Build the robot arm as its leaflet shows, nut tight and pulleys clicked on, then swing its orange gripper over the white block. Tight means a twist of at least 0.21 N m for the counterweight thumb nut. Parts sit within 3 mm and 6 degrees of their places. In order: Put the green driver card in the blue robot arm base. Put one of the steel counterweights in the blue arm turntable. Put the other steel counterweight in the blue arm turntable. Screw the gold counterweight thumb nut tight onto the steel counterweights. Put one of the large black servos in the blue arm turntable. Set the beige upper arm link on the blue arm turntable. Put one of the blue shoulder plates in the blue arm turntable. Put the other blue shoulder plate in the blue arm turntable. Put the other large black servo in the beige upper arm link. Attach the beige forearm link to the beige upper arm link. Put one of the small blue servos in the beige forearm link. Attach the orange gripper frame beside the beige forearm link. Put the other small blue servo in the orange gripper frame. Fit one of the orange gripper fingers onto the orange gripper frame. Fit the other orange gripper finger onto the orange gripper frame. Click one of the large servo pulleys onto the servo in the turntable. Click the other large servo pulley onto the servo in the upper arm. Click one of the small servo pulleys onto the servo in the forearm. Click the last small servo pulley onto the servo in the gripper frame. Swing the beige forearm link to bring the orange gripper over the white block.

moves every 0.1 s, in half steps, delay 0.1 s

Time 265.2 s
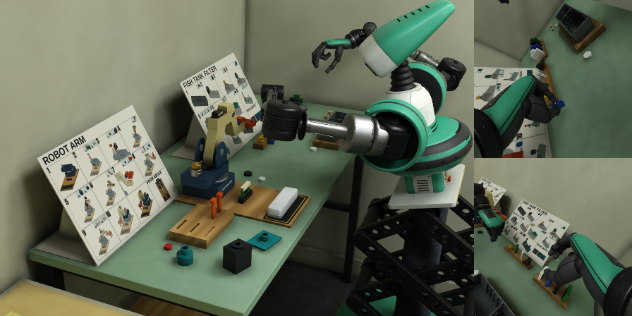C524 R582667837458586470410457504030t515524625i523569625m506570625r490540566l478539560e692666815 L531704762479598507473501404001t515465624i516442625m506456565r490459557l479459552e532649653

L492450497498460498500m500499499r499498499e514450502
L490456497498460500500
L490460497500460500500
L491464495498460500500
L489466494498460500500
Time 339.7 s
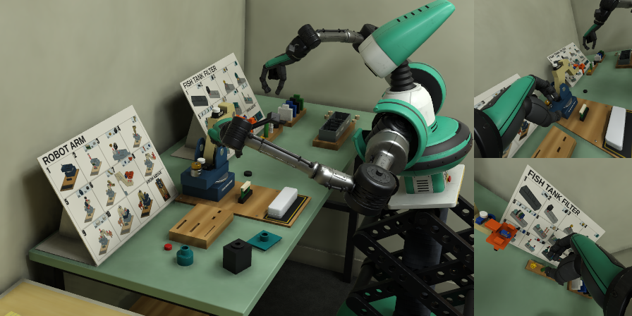C524 R534669776494600500414495551020t515529625i524564625m507565625r490540566l478539559e621639820 L502667646512585552542543420027t514474625i524432625m507432626r490460566l478461559e580667586

R549516557500540498500
R547516555501540496500
R545516555501540496500
R545516553500542498500
R544518550500542498500e527504508
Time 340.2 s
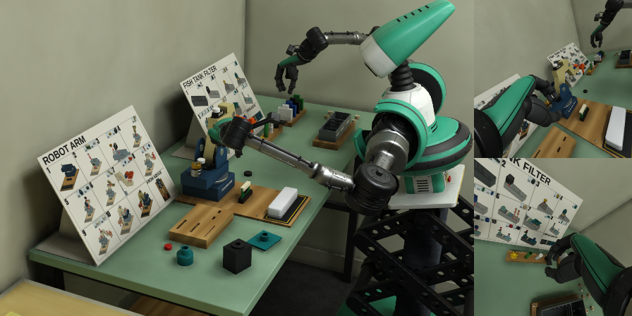C524 R546673791496600501436496577020t515529625i524564625m507565625r490540566l478539559e629642824 L502667646512585552542543420027t514474625i524432625m507432626r490460566l478461559e580667586

R544516550500540498500
R544516550500540498500
R544518550500540498500
R543520552500540498500
R545522553500540498500
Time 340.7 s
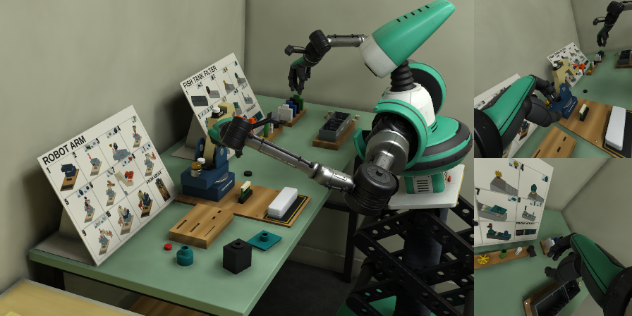C524 R557678803497600502467497594020t515529625i524564625m507565625r490540566l478539559e637644827 L502667646512585552542543420027t514474625i524432625m507432625r490460566l478461559e580667586

R547522555500540498500
R547524555500540498500e532512504
R549526559500540498500e536502501
R552528562500542498500e544496500
R558532566500542498500e550504501
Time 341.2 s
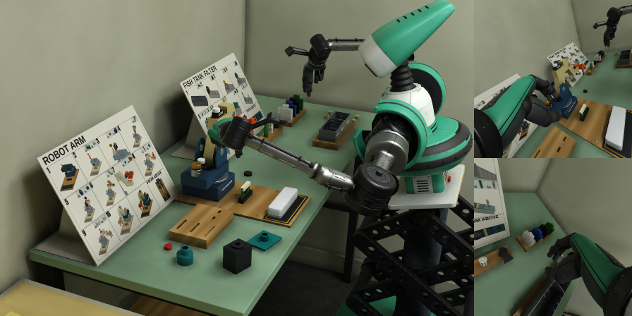C524 R568684818498600502501498600020t515529625i524564625m507565625r490540566l478539559e645648828 L502668646512585552542543420027t514474625i524432625m507432626r490460566l478461559e579667586

R563538571500540498500e553512499
R566544578500538498500e557524500
R568548580500534500500e559534496
R566554578500530500500e557548498
R564562575500526498500e551558495
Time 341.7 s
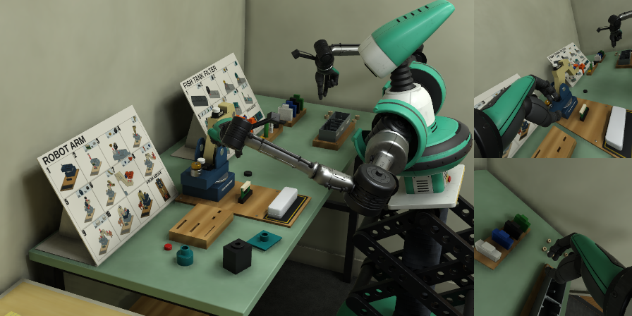C524 R584694836500600502535499594020t515529625i524564625m507565625r490540566l478539559e659652828 L501667646512585552542543420027t514474625i524432625m507432626r490460566l478461559e579667586

R559568569500522498500e545554492
R551572557502518498500
R533568537502512498500
R518560519
R505536507502502500500
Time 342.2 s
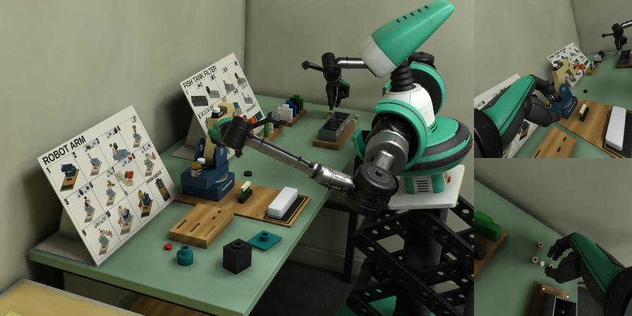C524 R597711852501600501551499586020t515529625i524564625m507565625r490540566l478539559e669664827 L502667646512585552542543420027t514474625i524432625m507432626r490460566l478461559e579667586

hold
hold
hold
hold
hold
R498504500
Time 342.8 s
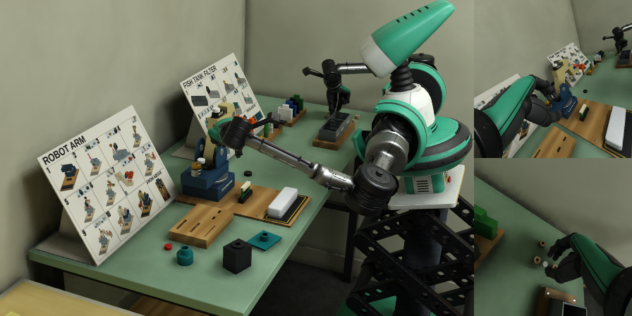C524 R598715853501600502552498586020t515529625i524564625m507565625r490540566l478539559e670665827 L502667646512585552542543420027t514474625i524432625m507432626r490460566l478461559e579667586

R498508502498502502500
R500512502
R500512502
R500512500
R500512500
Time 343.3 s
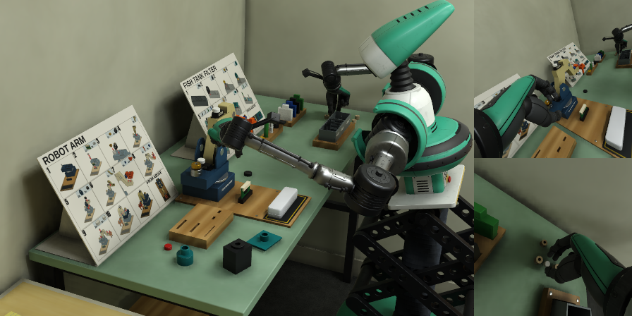C524 R597718853500600501552499585020t515529625i524564625m507565625r490540566l478539559e669665827 L502667646512585552542543420027t514474625i524432625m507432626r490460566l478461559e579667586

R500512500
R500512500
R500512500
R500512500
R500512500
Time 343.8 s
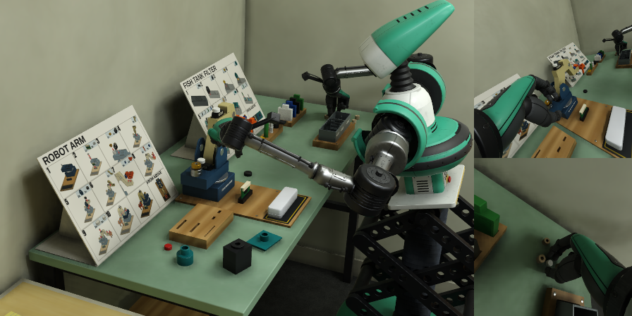C524 R597721853500600501552499585020t515529625i524564625m507565625r490540566l478539559e669665827 L502667646512585552542543420027t514474625i524432625m507432625r490460566l478461559e579667586

R502510500
R502500500t501499500
hold
hold
hold
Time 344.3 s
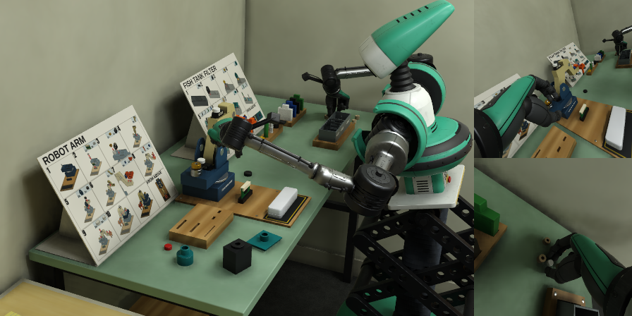C524 R597721853500600501552499585020t515529624i524564625m507565625r490540566l478539559e669665827 L502667646512585552542543420027t514474625i524432625m507432626r490460566l478461559e579667586

R500500500
hold
Rt500504500i500497501m500497501
Rt500505500i500496500m500496500
Rt500506500i500495500m500495500
Rt500505500i500494500m500495500
Rt500505500m500495500
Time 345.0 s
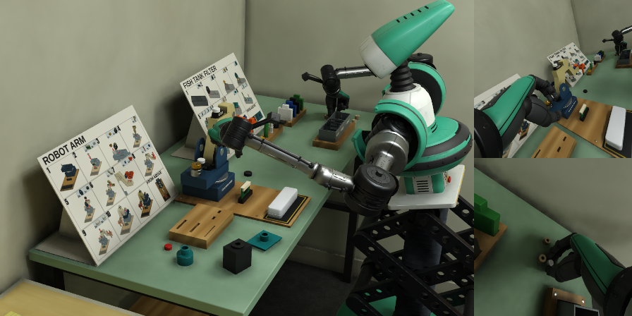C524 R597721853500600501552499585013t515533625i524561625m507561625r490540566l478539559e669664827 L502667646512585552542543420027t514474625i524432625m507432626r490460566l478461559e579667586

Rt500502500i500495500m500499500
Rt500501499i500494499
Rt500505498i499498499m500497499
Rt501510497i499498499m499495498r500500499l501500499
Rt501513497i499498499m499494498r500500497l501500497
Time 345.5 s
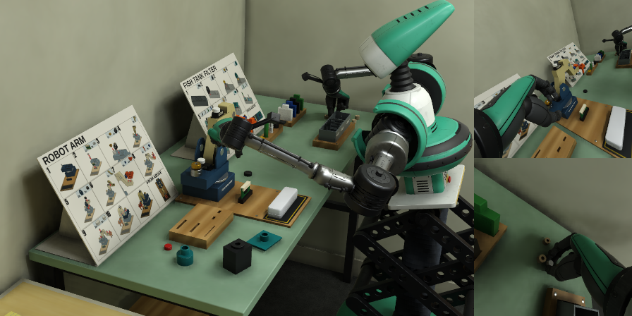C524 R597721853500600501552499585008t515533625i525555626m507559626r490540566l478539559e669664827 L502667646512585552542543420027t514474625i524432625m507432626r490460566l478461559e579667586

Rt501511497
Ri499496499r500500497
Rr500500497l501500498
Ri499495498m500494497l501500498
Rr500500497l500500498
Rr500500497l500500498
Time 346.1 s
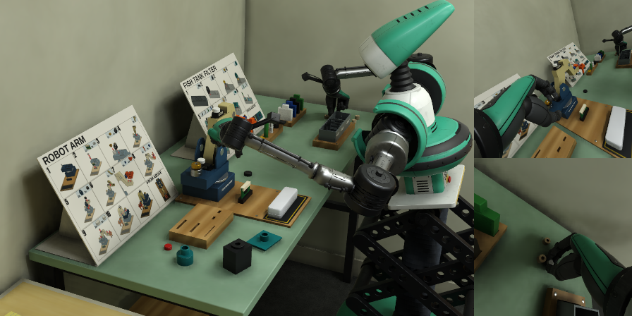C524 R597721853500600501552499585006t515536624i524556626m506559626r490540561l479539555e669664827 L502667646512585552542543420027t514474625i524432625m507432626r490460566l478461559e579667586

R506482497
R513458494i499497499m500494498r500501498l500501498
R501436478500498500500
R481426459500494500500r500501498
R458426440500490500500t500511497i498495499m500493497r500501498l500501499
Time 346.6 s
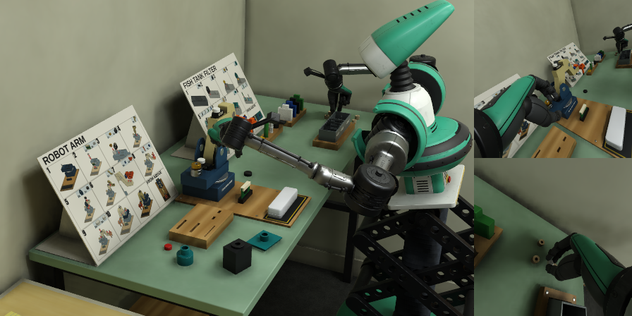C524 R599714852500600501552499585006t515536624i524556625m506558626r490540558l479540553e671665826 L502667646512585552542543420027t514474625i524432625m507432626r490460566l478461559e579667586

R443434432500486500500t501512496i498495498
R435440427498484500500r500501499l500501499e434434507
R432442424498480500500r500502499
R432444424498476500500m499492496
R430448424498472500500
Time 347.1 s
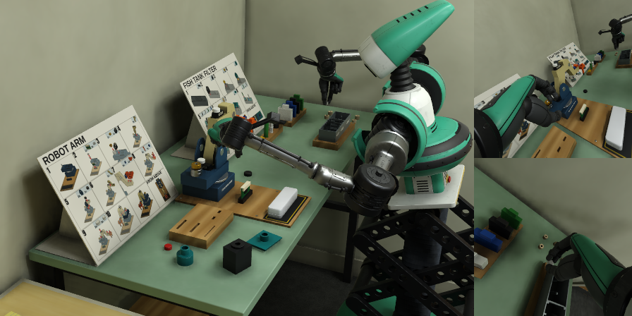C524 R585698835499600501541499591006t515536624i523556625m507558626r490542556l478541551e658652828 L502667646512585552542543420027t514474625i524432625m507432626r490460566l478461559e579667586

R430448424496468499500e435436487
R430448424496464499500
R433450426496462499500
R435456431498462500500
R438460433498460502500
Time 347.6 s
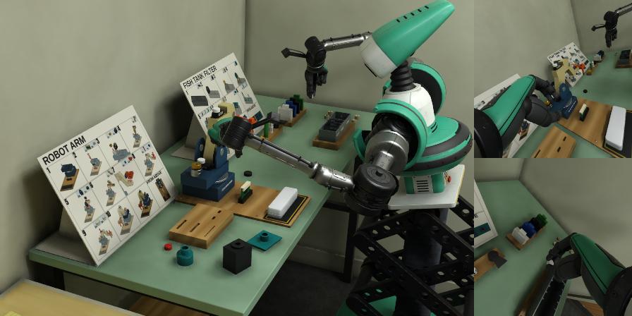C524 R568685815501600500514500599006t515536624i523555625m506558625r490543556l478541551e642638825 L502667646512585552542543420027t514474625i524432625m507432626r490460566l478461559e579667586

R440462435496460501500e459466478
R442464438496460501500t500512496m500493497e461468477
R440464437498462500500e459468474
R440466435498460500500e457474474
R438466435498460502500e457478474
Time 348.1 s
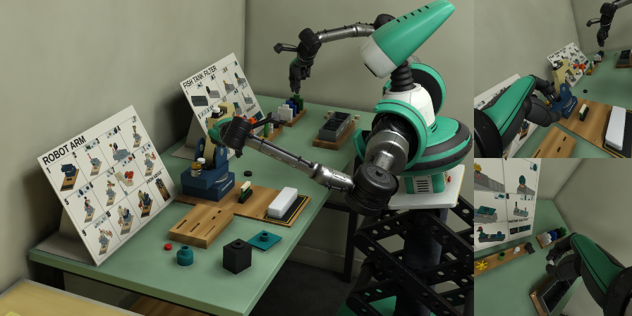C524 R553676798502600498480502598006t515536624i523555625m506558625r490543556l478541551e630629819 L502667646512585552542543420027t514474625i524432625m507432625r490460566l478461559e579667586

R436466433496460501500e455480472
R433468428496462501500e450480465
R428470424498464502500e443482460
R424472419498464502500e440484453
R422474417498468502500
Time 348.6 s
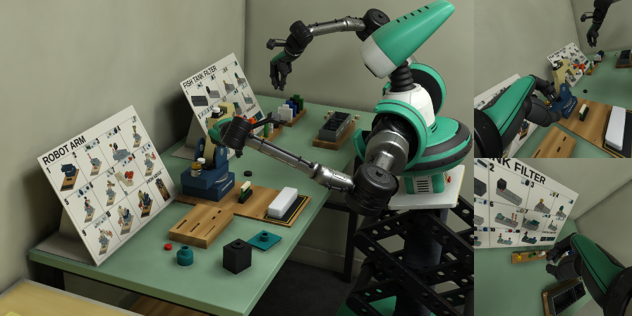C524 R537668781503600497449504586006t515536624i523555625m506558625r490543556l478541551e618624811 L502667646512585552542543420027t514474625i524432625m507432626r490460566l478461559e579667586

R422482417498472500500
R420494419498478502500
R422508419498480502500e434504437
R431532428500484502500e443510444
R445554442500488502500
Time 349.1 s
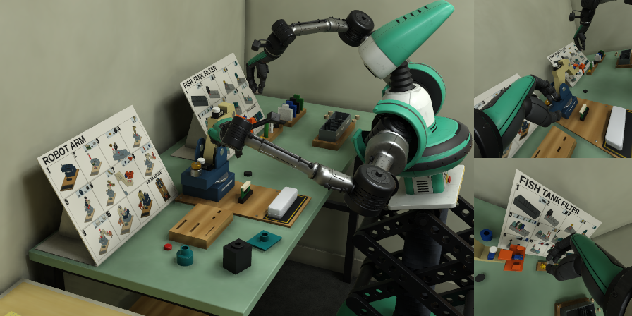C524 R518664759504600497431505572006t515536624i523555625m506558625r490543556l478541551e601623796 L502667646512585552542543420027t514474625i524432625m507432626r490460566l478461559e579667586

R466564465500492502500t499512497
R484558486498496502500
R496538499500498502500
R500520502
hold
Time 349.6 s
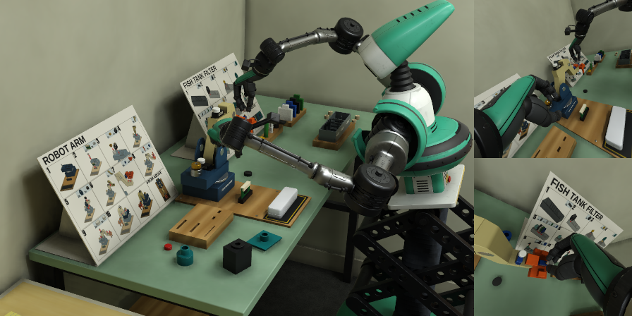C524 R510677751504600497426505567006t514535625i523555625m506558625r490543556l478541551e593628790 L501668646512585552542543420027t514474625i524432625m507432626r490460566l478461559e579667586

R500502500
hold
hold
hold
R502500502501500506500
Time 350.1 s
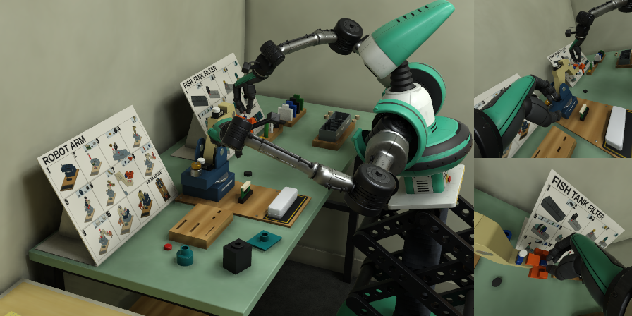C524 R510678751504600497426505567006t514535625i523555625m506558625r490543556l478541551e593628790 L501667646512585552542543420027t514474625i524432625m507432625r490460566l478461559e579667586

R502500502502500512500
R502500502502500512500
R500500500
R500500500500500502500t501513496i500496499
hold
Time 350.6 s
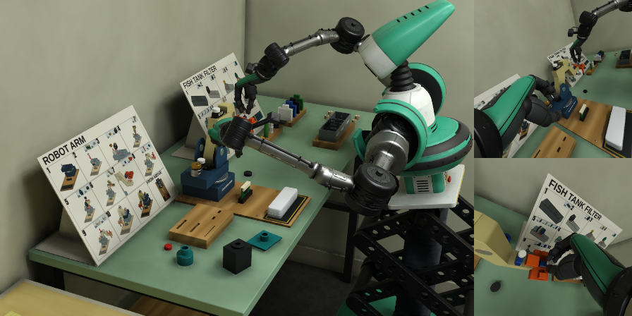C524 R509678751497600498425499566006t514535625i523555625m506558625r490543556l478541551e594627792 L502667646512585552542543420027t514474625i524432625m507432626r490460566l478461559e579667586

hold
hold
R500500500502500498500
R498504498508500497500
R498506498510500497500
R499506496
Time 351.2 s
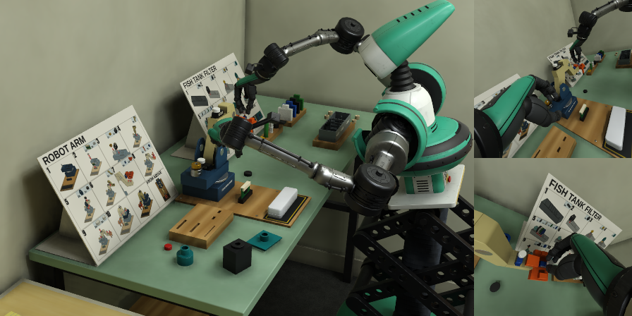C524 R509679751498600500425498567006t514536625i524555625m506558626r490543556l478541551e594627791 L502667646512585552542543420027t514474625i524432625m507432625r490460566l478461559e579667586

R500506498e499496494
R500508500
R500508500
R500510500
R500510498
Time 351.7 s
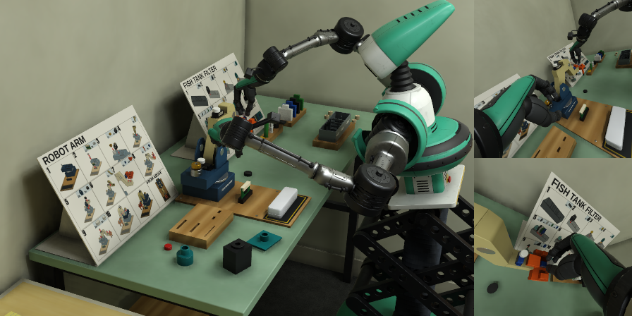C524 R509680751498600503425496566006t514536625i524555625m506558626r490543556l478541551e593627790 L502667646512585552542543420027t514474625i524432625m507432626r490460566l478461559e579667586

R500500500
hold
hold
hold
hold
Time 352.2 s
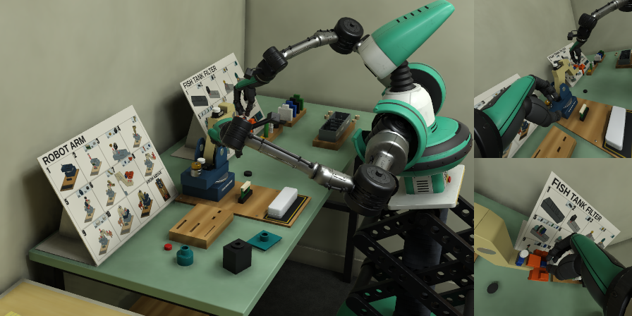C524 R509680751498600503425497566006t514536625i524555625m506558626r490543556l478541551e593627790 L502667646512585552542543420027t514474625i524432625m507432625r490460566l478461559e579667586

Rt502513496
hold
hold
R501502504
hold
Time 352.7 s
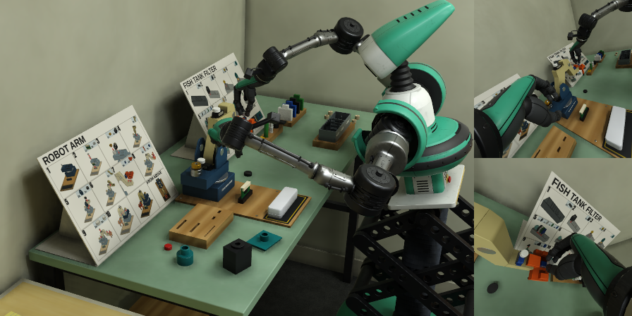C524 R509680751498600503425497566006t514536625i524555625m506558626r490543556l478541551e593627790 L502667646512585552542543420027t514474625i524432625m507432626r490460566l478461559e579667586

R497500504
R494500499
R495502495
R499502494
R501500494
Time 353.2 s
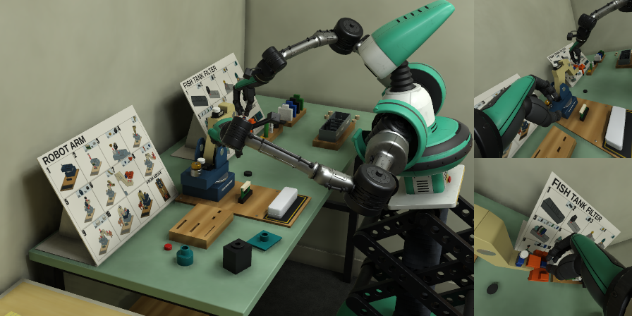C524 R508680751498600503425497566006t514536625i524555625m506558626r490543556l478541551e593627789 L502667646512585552542543420027t514474625i524432625m507432626r490460566l478461559e579667586

R503500494
R506500497
R506502501
R505502505
R503502506
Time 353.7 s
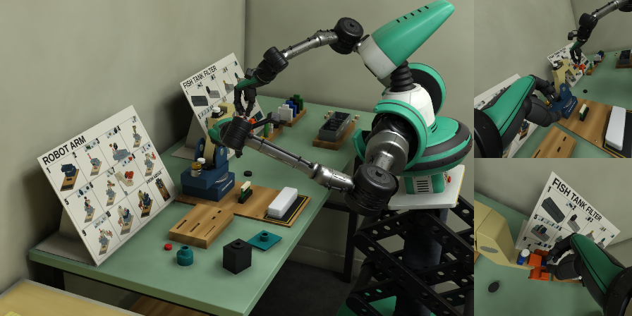C524 R509680750498600503425496566006t515536625i524555625m506558626r490543556l478541551e593627790 L502667646512585552542543420027t514474625i524432625m507432626r490460566l478461559e579667586

R499502508
R495500505
R494500503
R496500499
R501500496
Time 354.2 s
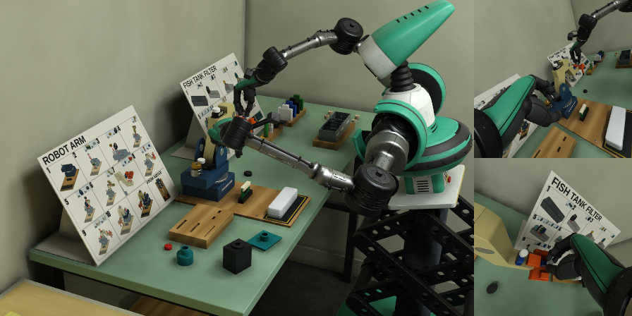C524 R509680751498600503425497566006t515536625i524555625m506558626r490543556l478541551e593628790 L502667645512585552542543420027t514474625i524432625m507432625r490460566l478461559e579667586

hold
R502502498
hold
hold
R500500500
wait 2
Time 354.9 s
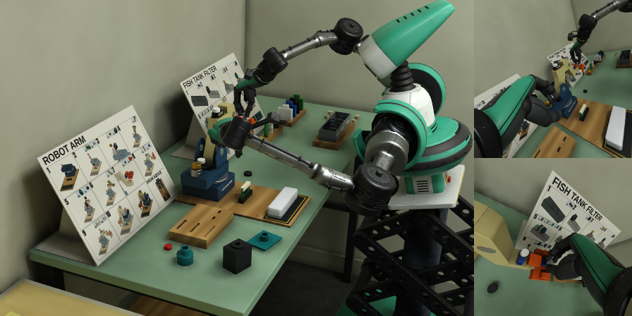C524 R509681751498600503425497566006t515536625i524555625m506558626r490543556l478541551e593628790 L502667646512585552542543420027t514474625i524432625m507432625r490460566l478461559e579667586

hold
R500504500
R500506500
R500508500
R500508500
hold
R498506500
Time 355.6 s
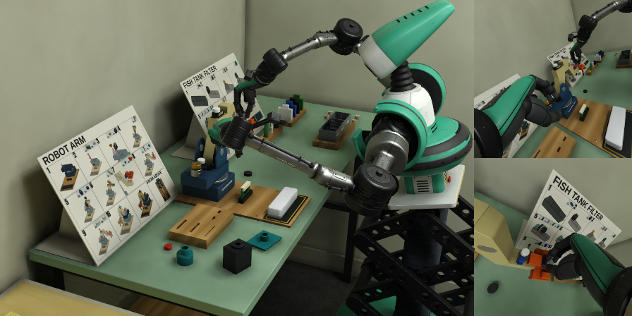C524 R509682751498600503425497566006t515536625i524555625m506558626r490543556l478541551e593628790 L502667646512585552542543420027t514474625i524432625m507432625r490460566l478461559e579667586

hold
hold
R500500500
hold
hold
hold
